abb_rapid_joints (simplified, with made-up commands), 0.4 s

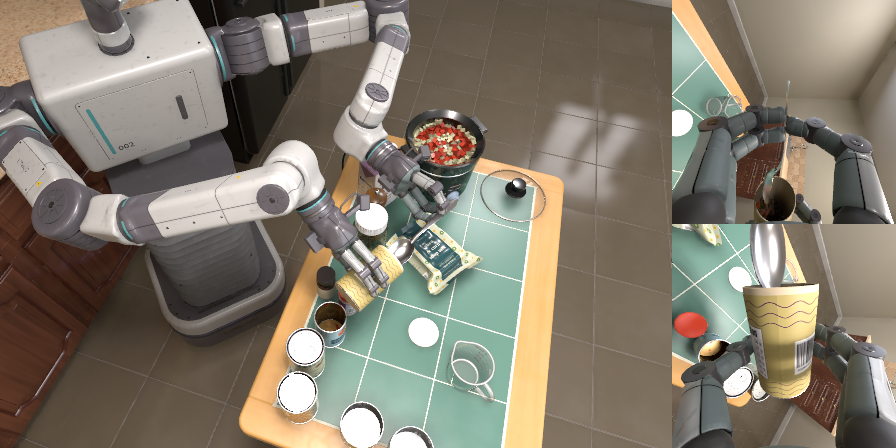R joints 102 -11 -66 53 -130 75 -130, 693 232 270, 65 27 -72, 72 8 68, 55, tips 0 -37 145, 12 35 146, -12 34 146. L joints 120 82 -98 123 -153 61 68, 655 414 293, 94 27 -19, 21 -3 98, 0, tips 0 8 129, 12 -5 130, -12 -5 130. Torso joints 215. Camera 978 16 999, -47 26 -84, 46 89 1
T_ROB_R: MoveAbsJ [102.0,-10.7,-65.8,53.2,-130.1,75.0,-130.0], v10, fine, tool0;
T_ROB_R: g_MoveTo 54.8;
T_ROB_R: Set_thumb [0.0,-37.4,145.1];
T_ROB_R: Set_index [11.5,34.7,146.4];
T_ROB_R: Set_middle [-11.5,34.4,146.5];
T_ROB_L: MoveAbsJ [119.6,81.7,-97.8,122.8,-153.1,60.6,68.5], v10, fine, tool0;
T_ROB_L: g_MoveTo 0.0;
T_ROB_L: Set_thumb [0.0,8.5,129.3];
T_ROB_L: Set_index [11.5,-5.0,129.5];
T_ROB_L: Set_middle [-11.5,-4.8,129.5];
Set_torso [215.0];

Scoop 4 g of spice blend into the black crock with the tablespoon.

T_ROB_R: MoveAbsJ [102.3,-11.6,-65.5,51.2,-129.3,75.7,-131.2], v20, fine, tool0;
T_ROB_R: g_MoveTo 40.1;
T_ROB_R: Set_thumb [0.0,-16.9,140.4];
T_ROB_R: Set_index [11.5,18.1,143.4];
T_ROB_R: Set_middle [-11.5,17.8,143.4];
T_ROB_L: MoveAbsJ [119.9,73.6,-100.9,123.0,-156.5,67.3,75.2], v150, fine, tool0;
T_ROB_L: Set_thumb [0.0,-11.5,113.4];
T_ROB_L: Set_index [11.5,10.0,119.5];
T_ROB_L: Set_middle [-11.5,15.2,112.5];
Set_torso [216.7];
